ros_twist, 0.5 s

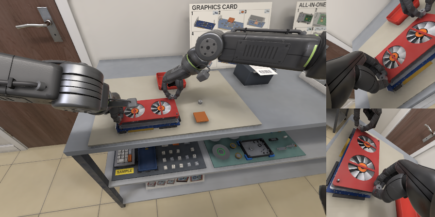R 510 -95 66, -1 -3 -100, 40 92 -3, 7, tips 13 28 104, 19 46 105, 5 49 105, -8 35 48, -18 34 44. L 430 83 66, -2 -1 -100, -100 1 2, 7, tips 13 -30 104, 21 -50 105, 6 -51 105, -8 -34 48, -18 -34 44. Base. Camera 133 -11 386, 70 -10 -71, -14 -99 0

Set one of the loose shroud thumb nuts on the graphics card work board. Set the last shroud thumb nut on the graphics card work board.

right_twist: {linear: {x: 0.002, y: -0.003, z: 0.000}, angular: {x: 0.01, y: -0.02, z: 1.13}}
right_gripper: {position: 0.000}
right_thumb: {thumb_x: 0.000, thumb_y: 0.000, thumb_z: 0.000}
right_index: {index_x: 0.000, index_y: 0.000, index_z: 0.000}
right_middle: {middle_x: 0.000, middle_y: 0.000, middle_z: 0.000}
right_ring: {ring_x: 0.000, ring_y: 0.000, ring_z: 0.000}
right_little: {little_x: 0.000, little_y: 0.000, little_z: 0.000}
left_twist: {linear: {x: 0.001, y: -0.001, z: 0.001}, angular: {x: -0.01, y: -0.01, z: 1.13}}
left_gripper: {position: 0.000}
left_thumb: {thumb_x: 0.000, thumb_y: 0.000, thumb_z: 0.000}
left_index: {index_x: 0.000, index_y: 0.000, index_z: 0.000}
left_middle: {middle_x: 0.000, middle_y: 0.000, middle_z: 0.000}
left_ring: {ring_x: 0.000, ring_y: 0.000, ring_z: 0.000}
left_little: {little_x: -0.001, little_y: -0.002, little_z: -0.003}
cmd_vel: {linear: {x: 0.000, y: 0.000}, angular: {z: 0.000}}
